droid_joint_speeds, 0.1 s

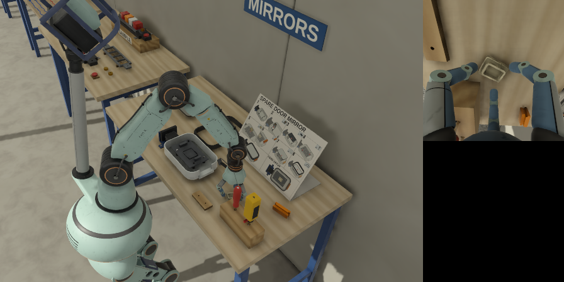R joints 30 23 115 7 35 -9, 361 -224 40, 0 0 -100, 89 -45 0, 64, tips 0 -40 146, 35 20 146, -34 21 146. Torso joints 258. Base. Camera -384 -990 1241, 48 59 -65, 79 -61 2

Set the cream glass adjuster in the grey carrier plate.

[0.01, 0.09, 0.02, 0.10, -0.10, -0.10, 0.54, 0.000, 0.000, 0.000, 0.000, 0.000, 0.000, 0.000, 0.000, 0.000, 0.000, 0.000, 0.000, 0.00]
